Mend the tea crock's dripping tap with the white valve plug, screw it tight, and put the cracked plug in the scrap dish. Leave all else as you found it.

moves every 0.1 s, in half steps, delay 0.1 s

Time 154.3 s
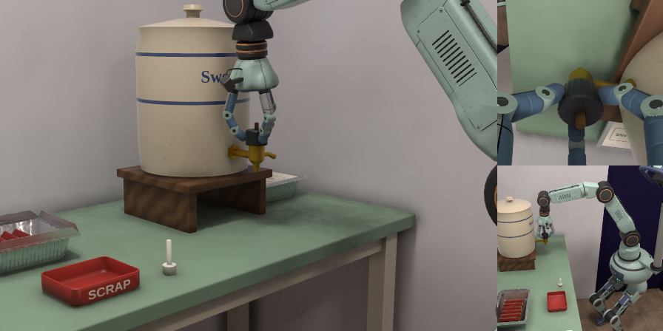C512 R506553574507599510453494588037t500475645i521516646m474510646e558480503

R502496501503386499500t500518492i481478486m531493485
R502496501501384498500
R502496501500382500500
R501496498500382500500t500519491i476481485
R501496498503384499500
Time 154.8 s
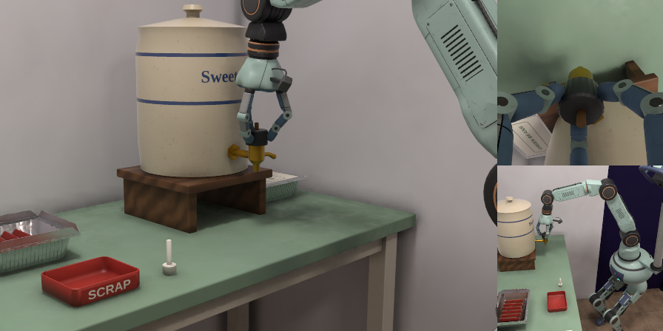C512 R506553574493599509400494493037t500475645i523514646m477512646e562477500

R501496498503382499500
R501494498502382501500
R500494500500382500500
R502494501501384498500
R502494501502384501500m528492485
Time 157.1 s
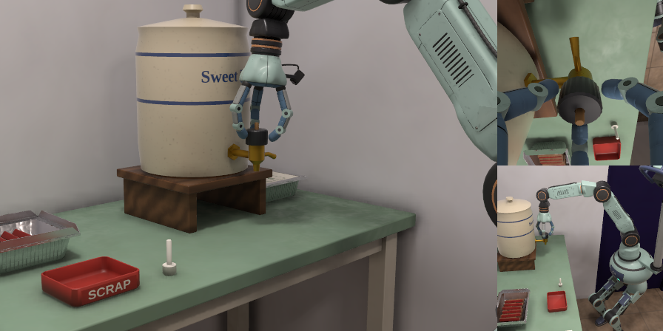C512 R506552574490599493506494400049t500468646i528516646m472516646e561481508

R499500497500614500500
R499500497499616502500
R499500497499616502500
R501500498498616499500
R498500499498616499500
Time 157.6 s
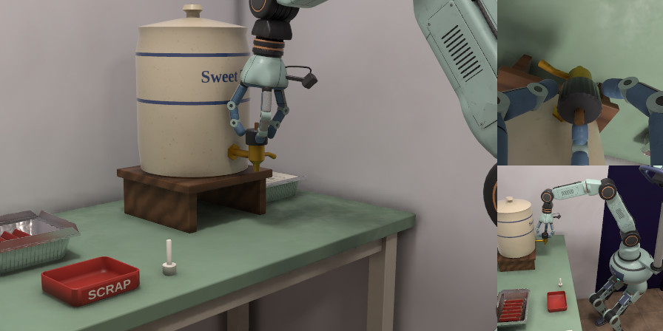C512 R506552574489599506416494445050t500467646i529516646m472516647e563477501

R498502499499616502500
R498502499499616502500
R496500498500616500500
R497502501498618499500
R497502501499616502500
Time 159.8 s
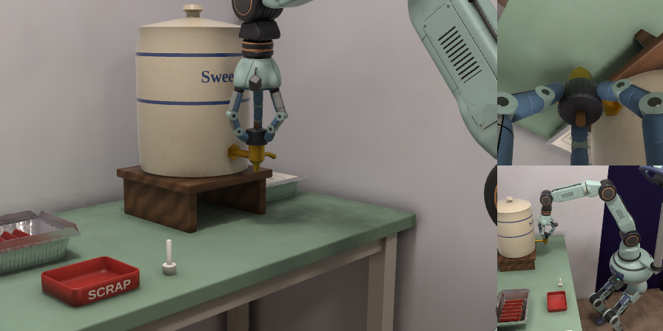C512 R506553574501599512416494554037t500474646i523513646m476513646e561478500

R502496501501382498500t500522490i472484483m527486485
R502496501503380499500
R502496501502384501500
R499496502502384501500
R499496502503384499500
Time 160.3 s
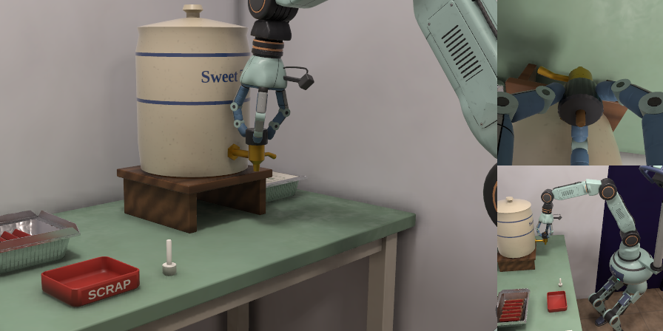C512 R506553574490599506413494451037t500475646i523512646m476513646e563477501

R499496502502382501500
R499496502500382500500
R498494499502390501500
R498494499502404501500
R499496497500430500500
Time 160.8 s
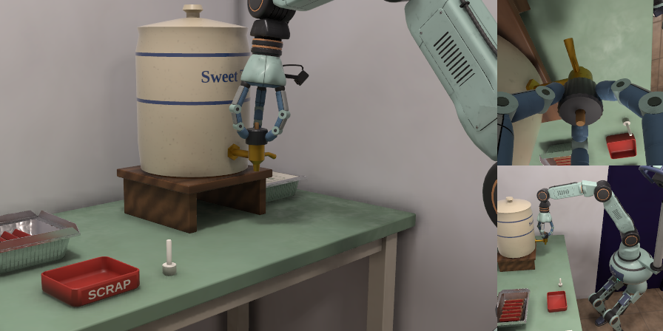C512 R506552574490599493509494401037t500474646i523512646m476513646e561480507

R501496498500466500500
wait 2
Rt500517493i478488489m520489490
Rt500506498i492496497m507496497
Rt500499500i501500500m499501500
R501496498t500497500i503502500m497502500
Rt500496500i504502500m496503500
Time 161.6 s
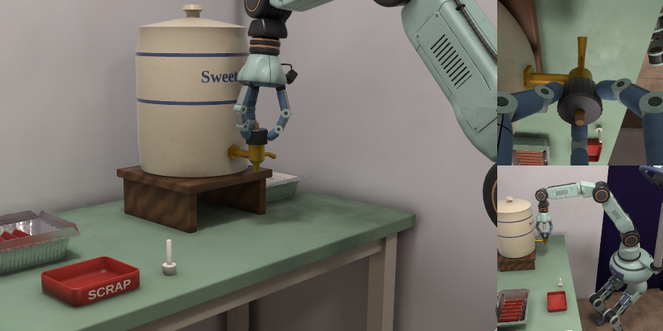C512 R506552574492599491531494405039t500473647i524512646m475513646e560482509

Rm497502500
Rm499501500
Rt500499500i501502500
R500500500500506500500t500499500m500501500
R500500500500534500500t500499500
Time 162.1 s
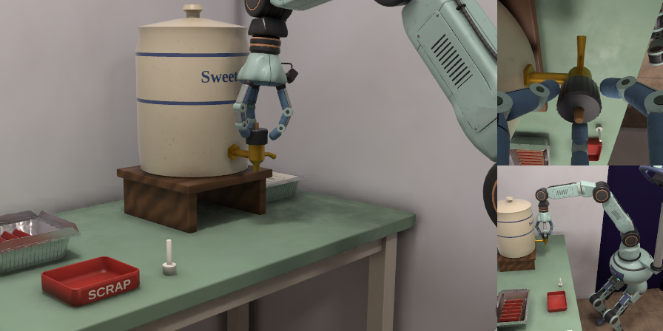C512 R506552574492599491531494405048t500469647i528514647m472516646e560482509

R501500498500568500500t500499500
R501500498500594500500i500501500
R501502498500608500500
R499500497499614502500m499500500
R499500497499618502500
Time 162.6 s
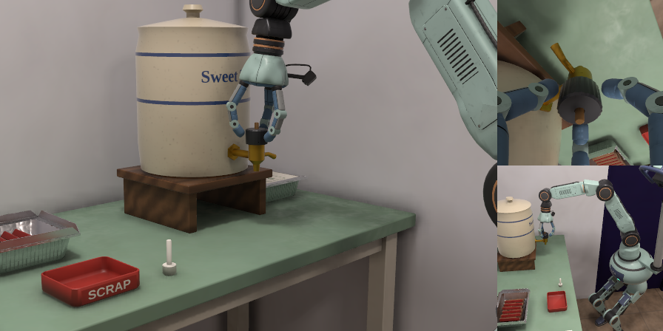C512 R506552574488599498467494406049t500467647i528516647m472517646e562479504

R499500497500618500500
R499502497498618499500
R499500497497616501500
R500500500499616502500
R498500499500614500500
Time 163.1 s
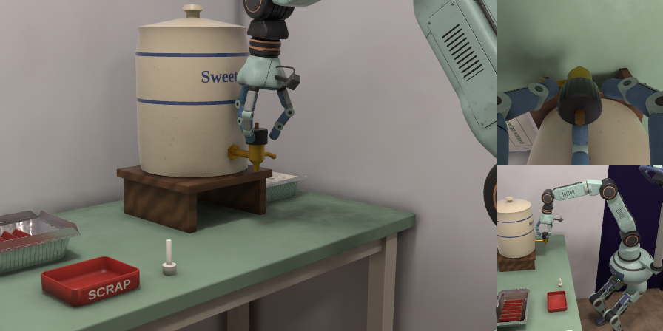C512 R506552574494599510400494497050t500467647i528516647m471516646e563476500

R496502500498616499500
R497502501497618501500
R497502501499614502500
R500502500500602500500
R499500502500584500500t500505500i496497500m505497500
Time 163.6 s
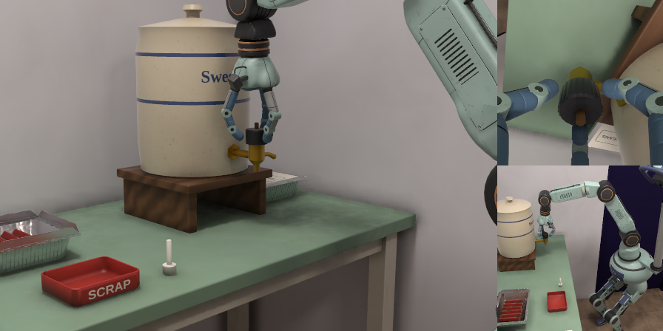C512 R506552574506599510449494586050t500467647i528516647m471516646e559479502

R499500502500550500500m509495500
R500500500500518500500t500505500i496497500m505497500
Rt500505500i496498500m504498500
Rt500504499i495498498m505497498
Rt500510496i486492494m514492494
Rt500515493i479488490m521487489
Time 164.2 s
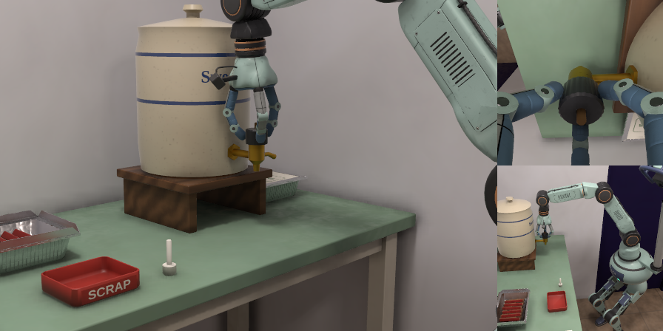C512 R506552574509599508477494597038t500474647i524514646m477514647e557481504

Ri480488490
R498500499500494500500
R500498500500466500500
R501498498500432500500m521489490
R501498498500406500500
R501498498502390501500t500515494i480488490m522488489
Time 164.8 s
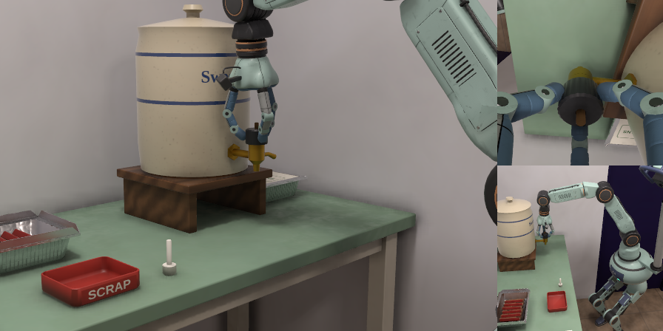C512 R506553574507599510454494588037t500474646i523514646m477513646e558480503

R503496499502384501500t500518493i477486488m525487487
R503496499503382499500t500520491i475485486m527485485
R503496499501382498500t500521490i474484484m529484483
R503496499501384498500i474484485
R502496501500382500500m529485483
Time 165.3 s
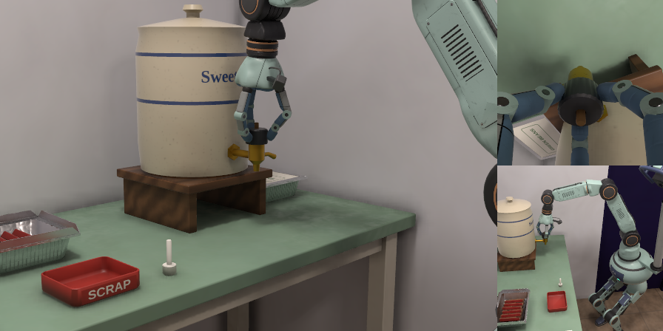C512 R506553574495599511400494504036t500475646i522514646m477513646e562477500

R502494501502382501500
R502494501502384501500
R500494500502382501500
R500494500501382498500
R500494500501388498500
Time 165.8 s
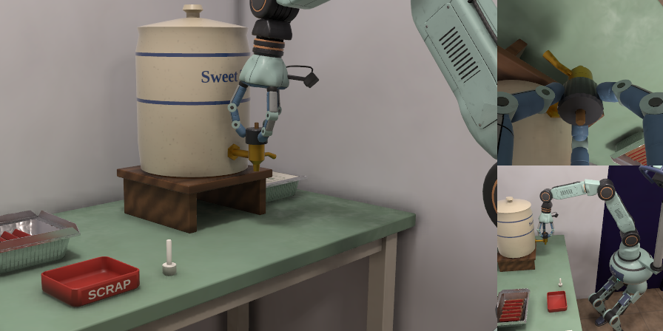C512 R506552574488599500451494413036t500475646i523513646m478513646e563478503

R500494500502396501500
R502494501501414503500
R503494499500450500500
hold
hold
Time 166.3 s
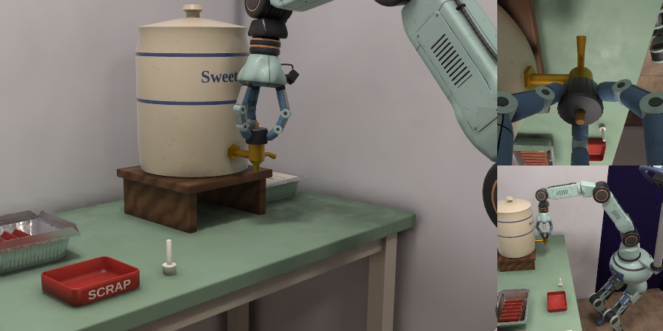C512 R506552574492599491530494405036t500474646i523513646m478513646e560482509

hold
Rt500511496i486492494m515492493
Rt500501500i499500500m501500500
Rt500498500i502501500m498501500
Rt500497500i503502500m497502500
Rt500497499i504502499m497502499
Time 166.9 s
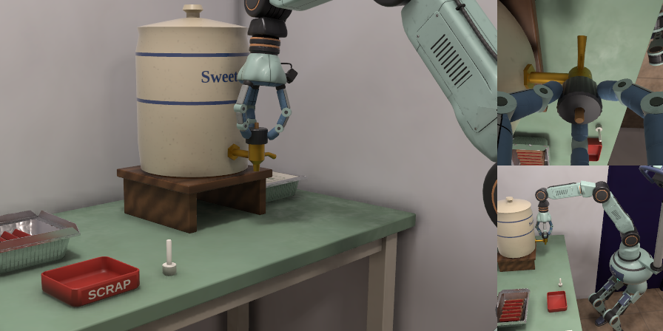C512 R506552574492599491531494405041t500471647i524514646m475514647e560482509

R500500500i503502500
Rm498502500
Rt500498500
R500500500500518500500m498501501
R500500500500552500500i501501500
R501500498500582500500t500499501
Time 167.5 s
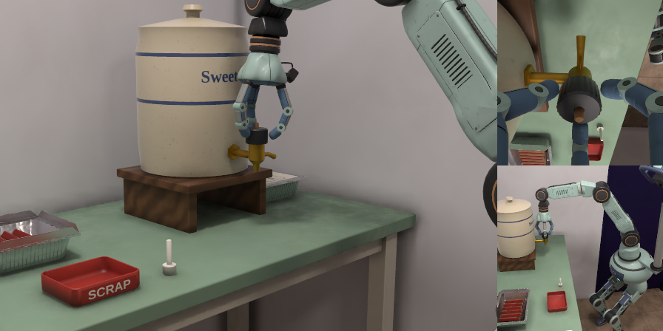C512 R506552574492599491530494405048t500468646i527515646m473516646e560482508

R502500496499602502500
R501502498499612502500
R499502497500616500500
R499500497498618499500
R499500497497616501500
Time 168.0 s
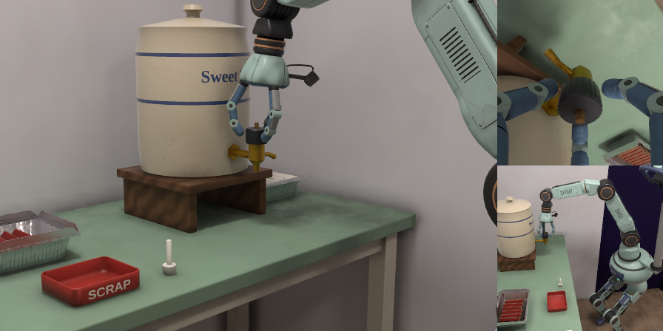C512 R506552574488599502438494422050t500467647i528516646m471516647e563477502

R498500499499616502500
R498500499500614500500
R498502499498618499500
R498502499498618499500
R498502499500616500500
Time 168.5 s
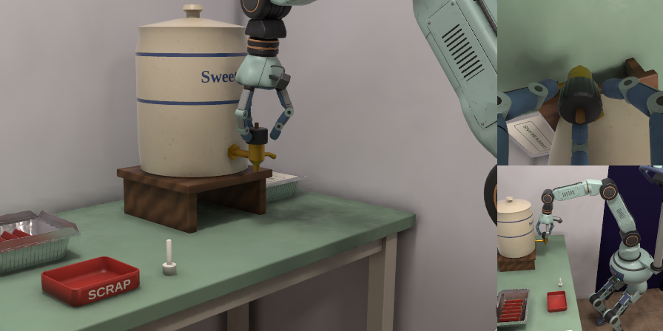C512 R506552574496599511402494518050t500467647i528516646m471516647e562477500

R497500501500616500500
R497502501499608502500
R499502502499596502500
R500500500500568500500t500506500i492495501m505497500
R500500500500532500500
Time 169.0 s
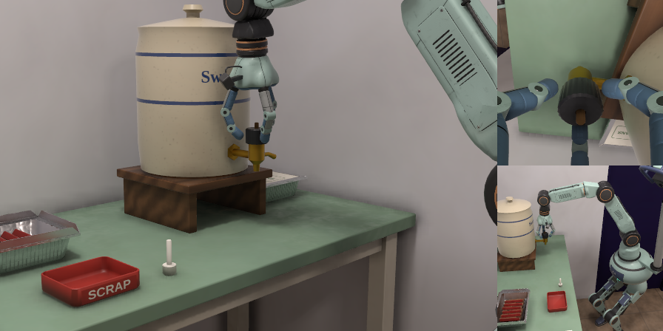C512 R506552574507599509463494593050t500467647i528516646m471516647e558480503

R500500500500508500500t500506500i496498501m505497500
R500500500t500506500i500500499m505497500
Rt500505498i492495496m507496497
Rt500512495i481489491m517491492
Rt500514493i478488490m519489490
Rt500515493m519489490
R501498498500480500500i479488490m520489490
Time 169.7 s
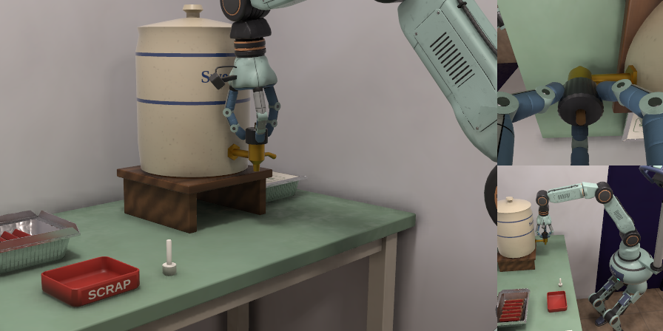C512 R506552574509599508478494597036t500474646i523513646m477513647e557481504

R501498498500448500500
R503498499500418500500
R503496499500398500500
R503496499503388499500t500516493i478487489m522489489
R503496499503384499500t500518492i475485487m525488487
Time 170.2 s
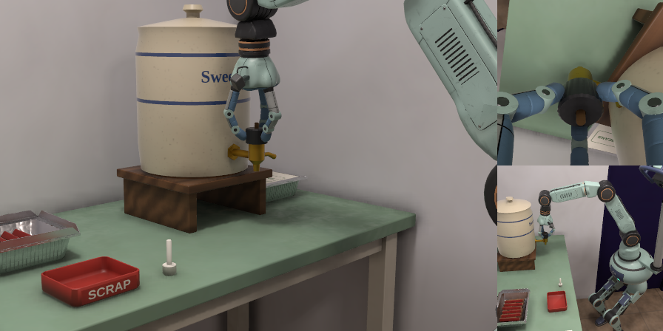C512 R506552574503599511430494571036t500475646i522513646m477512646e560478501

R503496499501384498500t500520491i473484485m527487485
R502496501500382500500t500521490i472483483m529486483
R502496501500384500500i472483484
R502494501503384499500
R502494501503382499500
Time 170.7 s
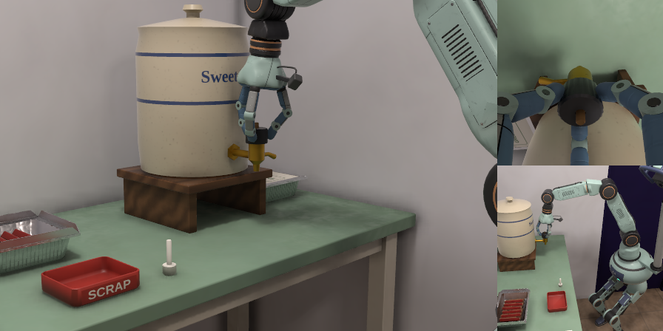C512 R506552574491599508404494472036t500475646i522513646m477512646e563477500

R502494501502382501500
R500494500502382501500
R500494500502384501500
R500494500502390501500
R500494500502402501500
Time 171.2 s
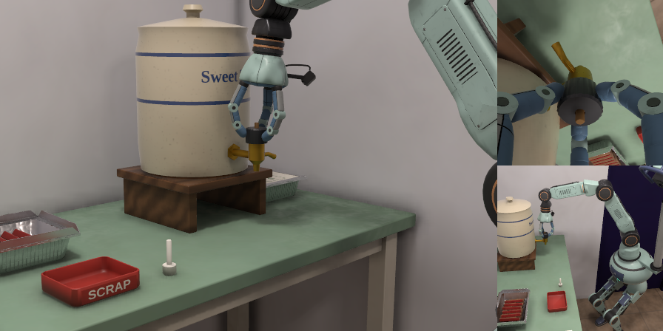C512 R506552574489599496480493402036t500474646i522512646m477512646e562479505

R500494500502430501500
R500494500500466500500
R501494498
hold
hold
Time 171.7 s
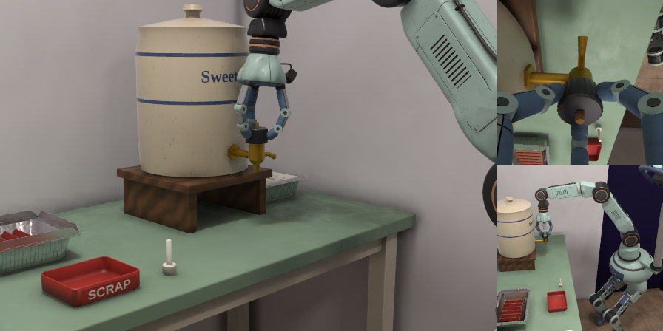C512 R506552574492599490532493405036t500474646i522512646m477512646e560482509

Rt500511495i485491493m516493493
Rt500501500i499500500m500500501
Rt500498500i502501500m498501500
Rt500497500i503502500m497502500
Rt500495499i505503499m495503499
Rt500494500i505503500
Rt500497500i503502500m498502500
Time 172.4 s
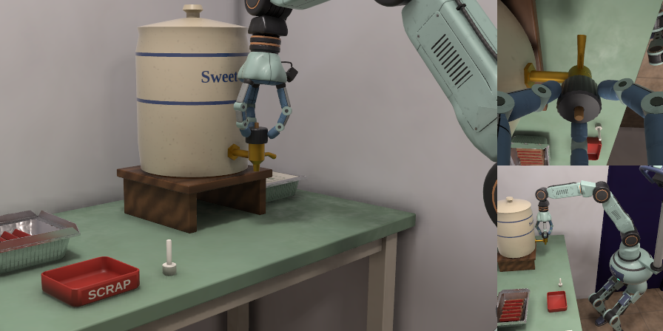C512 R506551574492599491531494405044t500470646i526514647m474514647e560482509

hold
R500502500500520500500m500501500
R500502500500552500500
R501500498500582500500
R501500498500604500500
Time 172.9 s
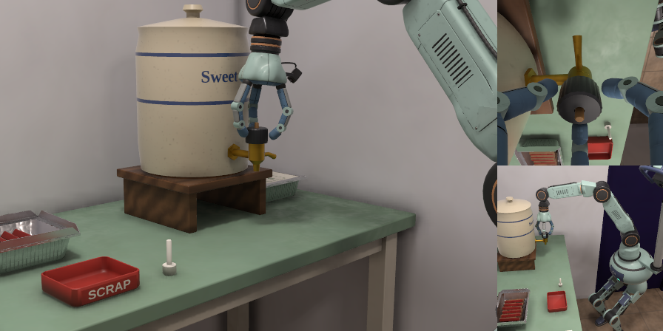C512 R506552574490599492514494401050t500467646i529516647m471516647e561481508

R501500498500612500500
R501500498500616500500
R499500497499616502500
R499502497499616502500
R499500497497616501500
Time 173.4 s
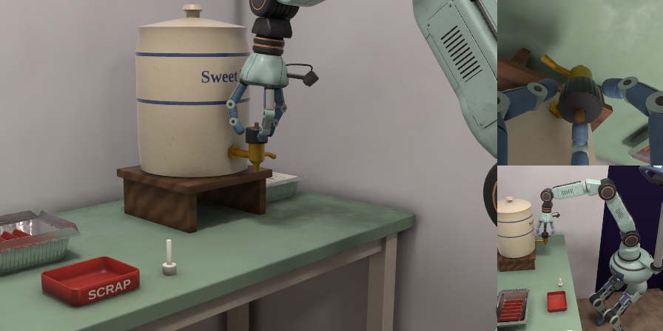C512 R506552574489599505423494437050t500467646i529516647m471516647e563477501

R499500497498616499500
R498500499500616500500
R496502498499616502500
R497502501497618501500
R497502501498616499500
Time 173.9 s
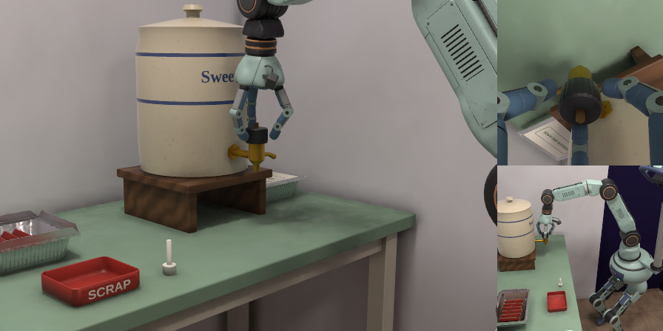C512 R506552574498599512408494539050t500467646i529516647m471516647e562477500

R497502501500608500500
R497500501500596500500
R500500500500568500500t500510500i496498500m509495500
R500502500500532500500
R500500500t500504500i496498500m505498500
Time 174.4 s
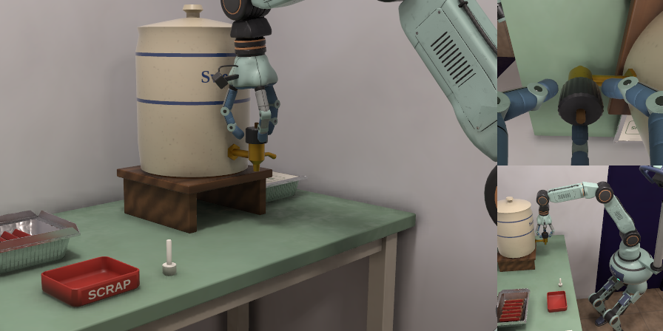C512 R506552574509599509474494596048t500469646i528516647m473516647e557481504

Ri496498500m500500499
Rt500502500i499500500m503498499
Rt500511496i488494495m514492494
Rt500518493i480489490m522487489
Rm522487489
R500498500500482500500
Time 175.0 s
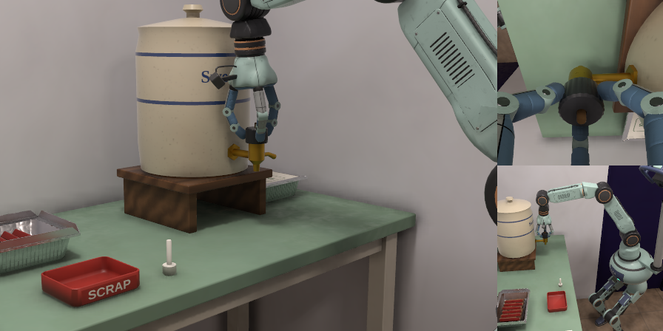C512 R506552574509599508477494597036t500475646i523513646m477513646e557481504

R500498500500448500500
R501498498502418501500
R501496498502396501500i482489491
R503496499500388500500t500518492i479487489m525487487
R503496499500384500500t500520491i477486487m527486485
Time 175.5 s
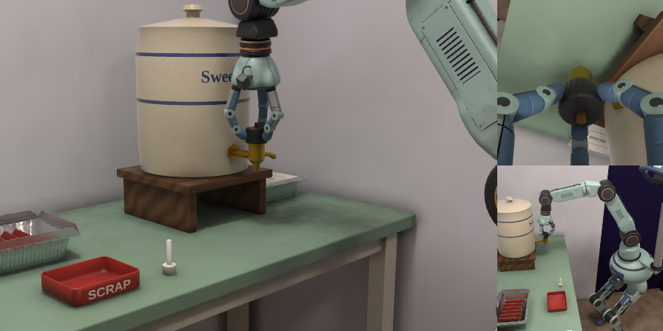C512 R506552574502599512423494563036t500475646i523514646m477513646e560478501

R502496501502384501500t500522489i474484485m530484482
R500494500503382499500
R501494498503382499500m529484483
R500494500500382500500
R502494501500384500500
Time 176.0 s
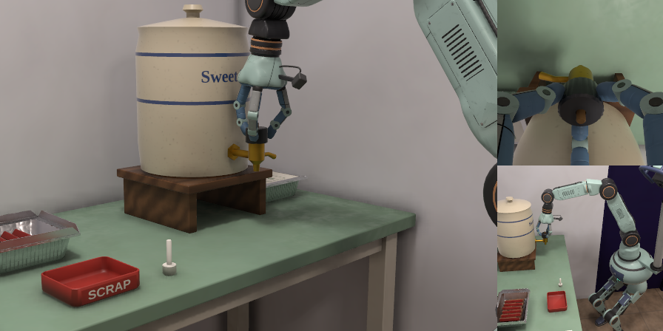C512 R506552574490599507408494461036t500475646i523513646m477513646e563476500

R500492500502384501500
R500492500502384501500
R500492500503384499500
R500492500503388499500
R500492500500402500500
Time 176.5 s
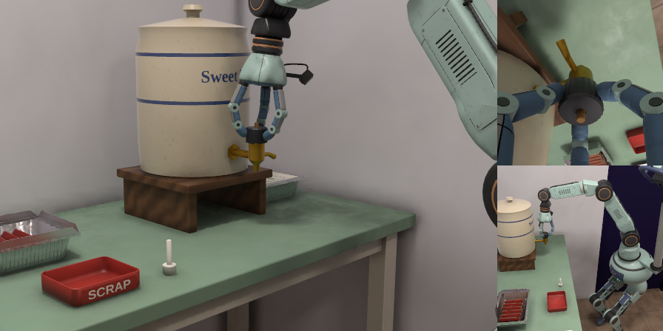C512 R506552574489599495491494401036t500475646i523513646m478513646e562479505

R503492499500432500500
R502502501500466500500
hold
R501500498t500520491i477487488m526486485
Rt500516494i482490492m522489490
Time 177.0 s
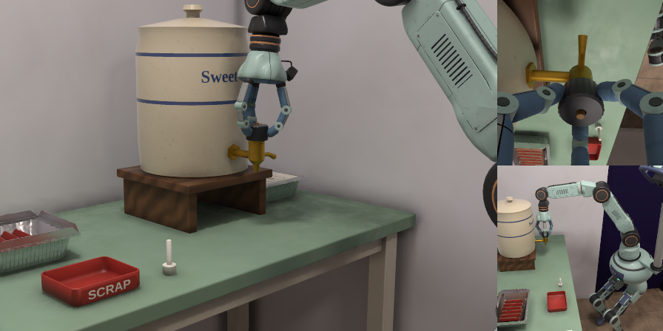C512 R506551574492599491532494405036t500475646i523513646m478513646e560482508

R501496498t500517493i481489491m523488488
R501492498t500519491i478487488m526487486
R500482500t500522490i475486487m528485484
R500470500t500523489i474486485m529484483
R501462498t500520491i476487488m526485486
R502456496t500516493i481490491m521488489
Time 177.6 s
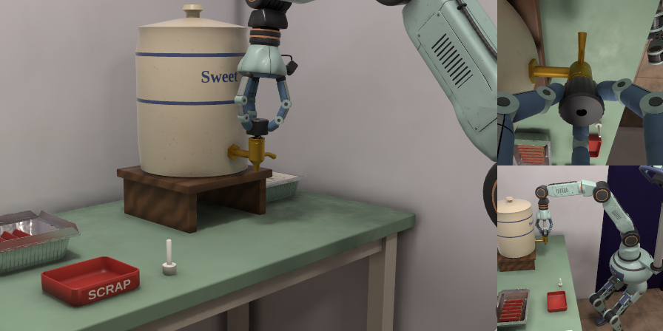C512 R506548574492599491531494405036t500475646i524513646m478513646e560482508

R503466481
R506486456500502500500
R510516429
R514544409500504500500t500517493i479489490m522487488
R510570411
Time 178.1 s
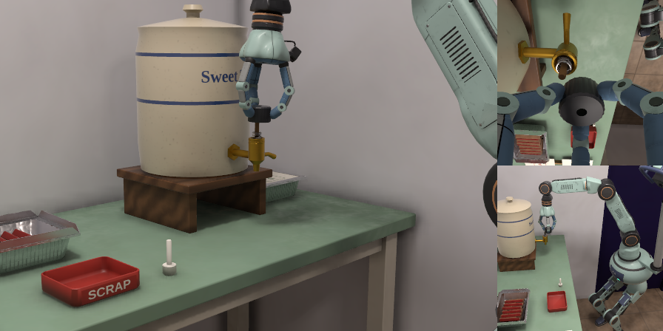C512 R507542565492599491531494405036t500475646i524513646m478514646e564476501

R501592431498504499500t500519491i477488488m525486486
R492608458t500521490i474486486m528484484
R486622475500502500500t500522489i473485485m529484482
R485622486500504500500
R487614491
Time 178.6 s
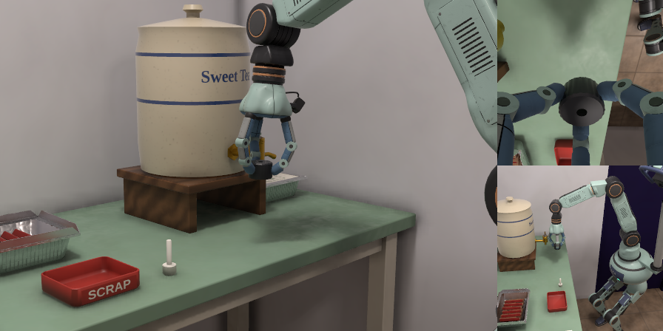C512 R506568549492599491528494404036t500476646i524513646m478514646e565473494

R490604493
R495584497
R500562500
R500540500
R501526498t500519492i475488488m525484486
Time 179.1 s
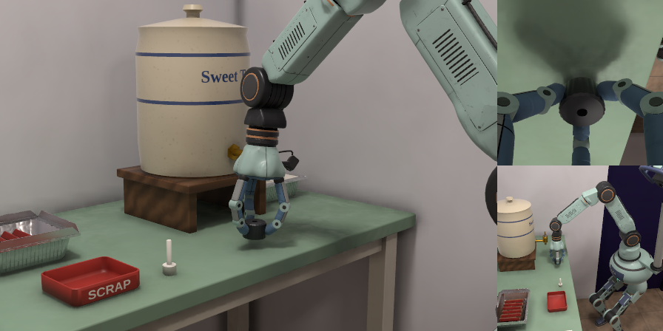C512 R504593548492599491526493404036t500476646i524513646m479514646e557480501

R500514500t500515494i480491491m520487489
R500506500
R500502500i481490491m521488489
Rt500517493i480489490m523487488
Rt500519492i477488489m526486486
Rt500521490i475486486m528484483
